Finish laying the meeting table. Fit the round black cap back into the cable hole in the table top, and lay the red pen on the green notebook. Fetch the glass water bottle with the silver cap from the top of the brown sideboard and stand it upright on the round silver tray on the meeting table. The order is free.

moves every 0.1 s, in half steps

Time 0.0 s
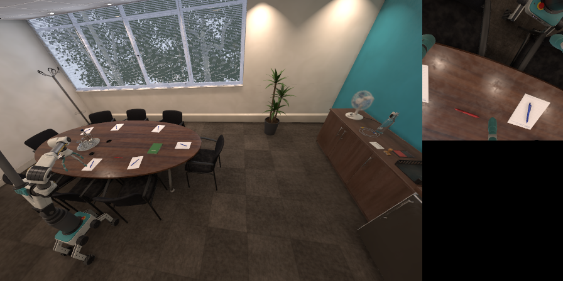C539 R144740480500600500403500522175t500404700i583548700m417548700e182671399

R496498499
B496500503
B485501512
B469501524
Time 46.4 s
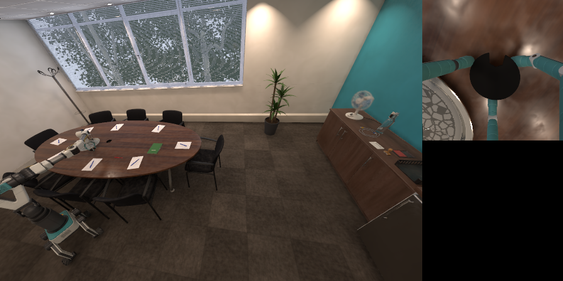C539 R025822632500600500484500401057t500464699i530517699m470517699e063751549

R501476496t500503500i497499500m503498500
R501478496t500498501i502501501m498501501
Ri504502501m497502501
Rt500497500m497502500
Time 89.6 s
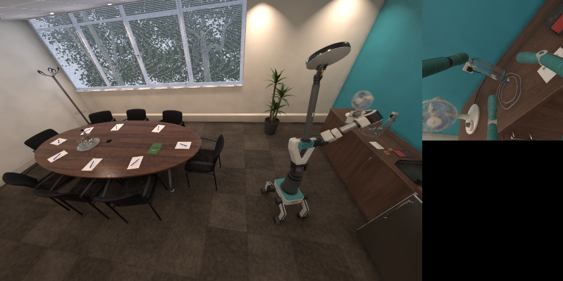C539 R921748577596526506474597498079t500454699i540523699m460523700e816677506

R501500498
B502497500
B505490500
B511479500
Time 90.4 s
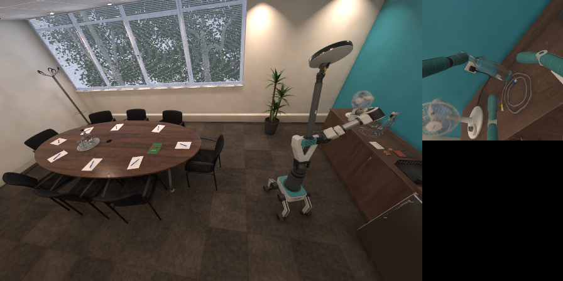C539 R937748588596526506474596498079t500454699i540523699m460523700e833678518

B531440501
B531439500
B532439501
B531442501
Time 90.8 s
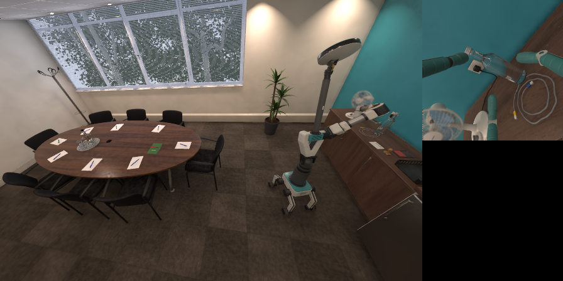C539 R958749602596527506473596498079t500454699i540523699m460523700e856677534

B529446501
B525452500
B521459500
B515469500
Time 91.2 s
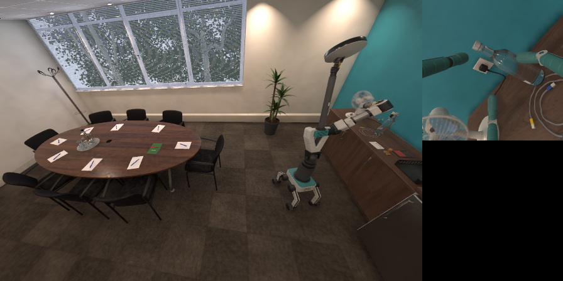C539 R979749618596527506473596498079t500454699i540523699m460523700e873677547

B510480500
B505491500
hold
hold
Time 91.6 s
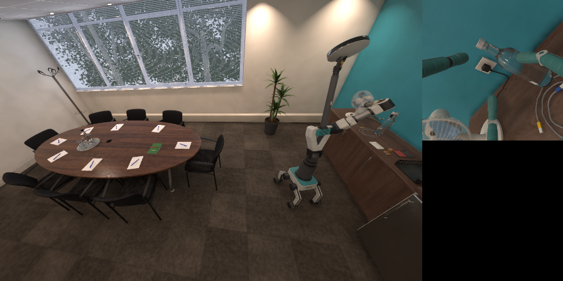C539 R984749622596527506474596498079t500454699i540523699m460523700e878676550

hold
hold
hold
hold
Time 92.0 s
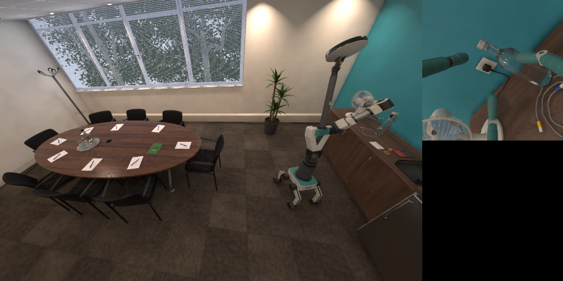C539 R983748622596526506474597498079t500454699i540523699m460523700e878677551

hold
hold
hold
R517498499t500502500i498499500m502499500
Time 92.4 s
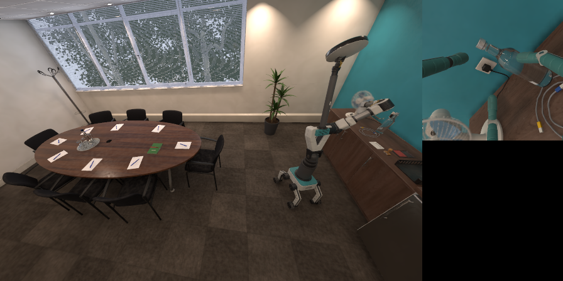C539 R983749622596526506474596498079t500454699i540523699m460523700e879677551

R541500503t500505500i496498500m505498500
R573502508
R602506511t500505500i496498500m505497500
R618506513t500502500m502498500e551554543
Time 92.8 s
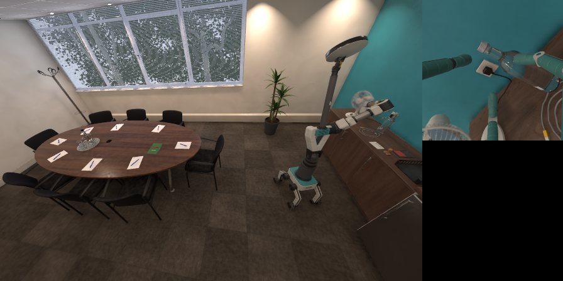C539 R994749623596527506474596498068t500460699i536521699m465520700e882680553

R626508513t500507499i492495499m508495499e553560550
R628508514t500501500i499499500m502499500
R626508513t500507499i493496499m508495498
R615512509t500498501i502502501m497502501
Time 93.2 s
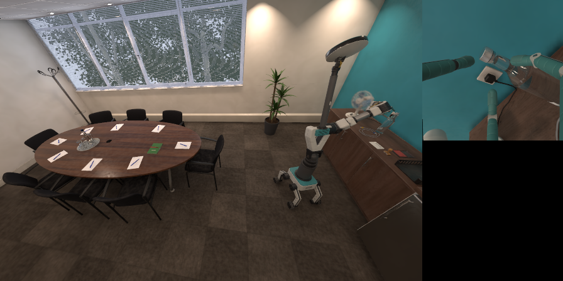C539 R999751625596527506473596498059t500463699i532518699m470517699e889688559

R599512506m497502500
R579512504
R563510502t500499500
R544508500
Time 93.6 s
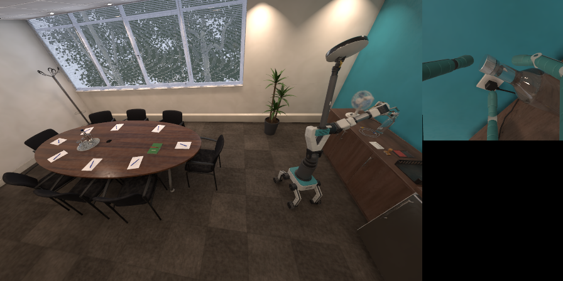C539 R999754627596527506473596498064t500462700i533519700m467519699e895697564

R532504500
hold
R507498498
hold
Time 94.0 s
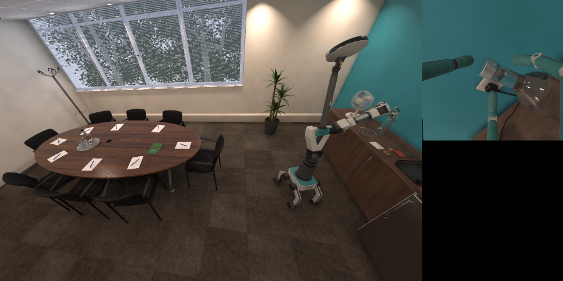C539 R999754627596527506474596498064t500462700i533519700m467519699e896700566

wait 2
R509496499t500505500i495497500m504498500
R518496498
R520496498t500505500m504498500
Rt500505500i495497500m504498500
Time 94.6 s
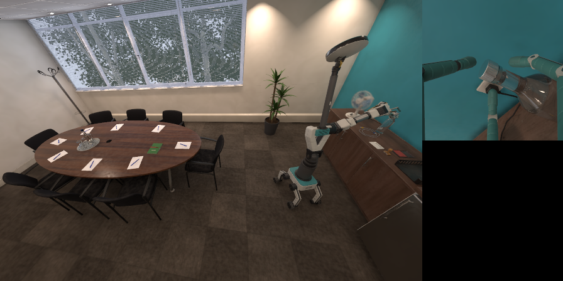C539 R999754627596526506474596498054t500467700i529517700m470517699e897702567

Rt500505500i495497500m504498500
Rt500506500i495497500m504497500
Rt500505500i495497500m504497500
Rt500505500i495497500m504497500
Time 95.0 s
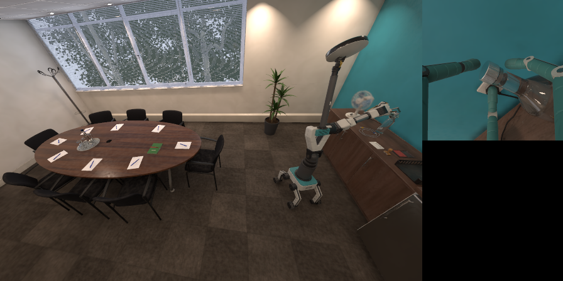C539 R999754627596526506474596498042t500473700i523513700m475514699e897702567

Rt500505500i495497500m504498500
Rt500505500i495497500m504498500
Rt500505500i495497500m504498500
Rt500505500i495497500m504498500
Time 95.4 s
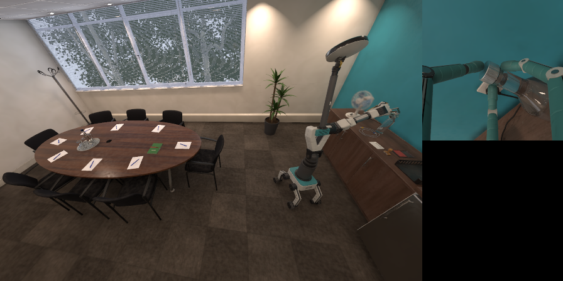C539 R999754627596526506474596498031t500479700i517510700m479512699e897702567

Rt500506500i495497500m500501500
Rt500508497i489494496m510494497
Rt500522491i472483486m529483488
Rt500533485i458475476m543475478
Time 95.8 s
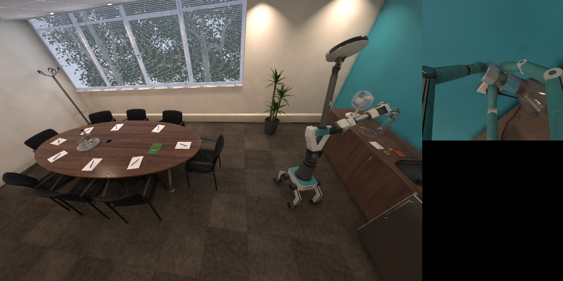C539 R999754627596526506474596498025t500483699i514509700m480510699e897702567

Ri460476477m542477479
Rt500532486i459476477
Ri459475476m542478479
Rt500532486i458474475m543478478
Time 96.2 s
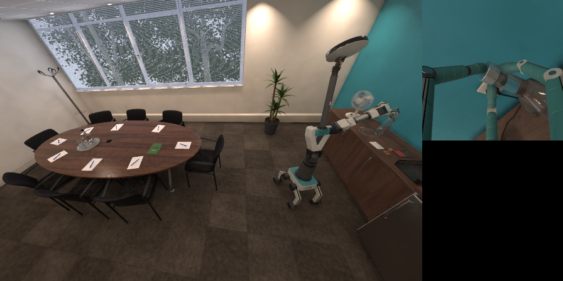C539 R999754627596526506474596498022t500484698i513509699m481509699e897702567

Rt500536484i455472472m547476475
hold
hold
R494492498t500535484
R492482497
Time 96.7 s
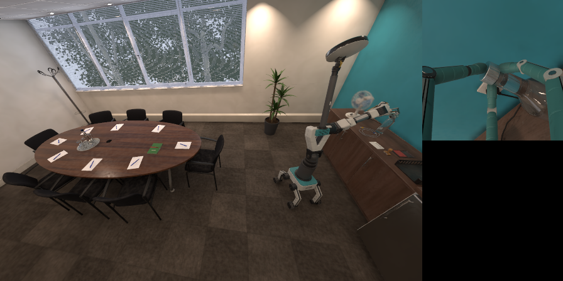C539 R999754627596526506474596498022t500484698i513509699m481509698e897702567

R488464498500498500500
R484442497m548477474
R474414495501496498500
R463388492501496496500t500530486i455467471m547473474
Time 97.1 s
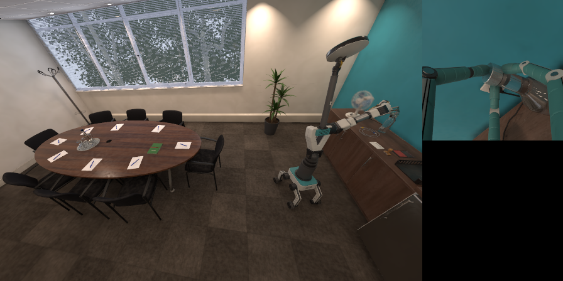C539 R999748628596527507473596498022t500489696i514513700m483515699e896699565

R444374491501494496500t500528488m546471474
R429380493
R411394493501494498500t500526490i453466470m545469474
R401410494500494500500e453438465
